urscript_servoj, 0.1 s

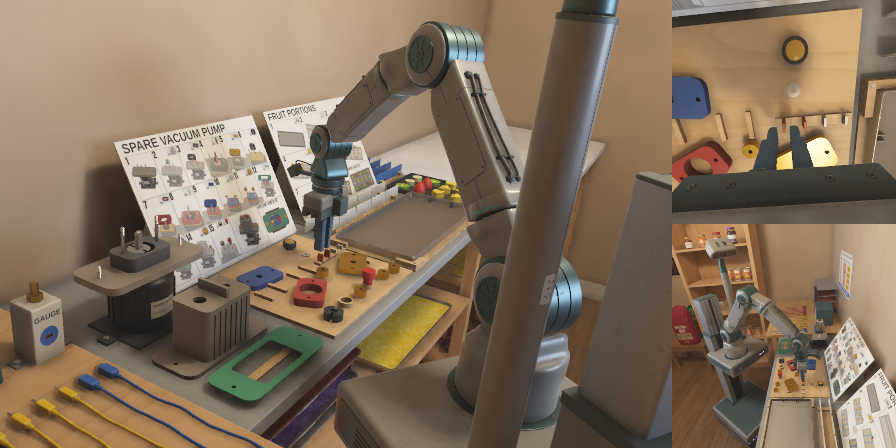R joints 0 36 6 96 -4 48 -26, 599 44 55, 0 0 -100, 56 -83 0, 15. Torso joints 448. Base. Camera -482 594 563, 82 -44 -35, -44 -89 9
servoj([-0.0076, 0.6323, 0.1014, 1.6684, -0.0785, 0.8441, -0.4532])
rq_move(221)
set_torso([0.448])
set_base([0.000, 0.000, 0.0000])

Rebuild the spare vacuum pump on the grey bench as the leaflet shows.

servoj([-0.0082, 0.6374, 0.1009, 1.6697, -0.0792, 0.8379, -0.4525])
rq_move(225)
set_base([0.000, 0.000, 0.0001])
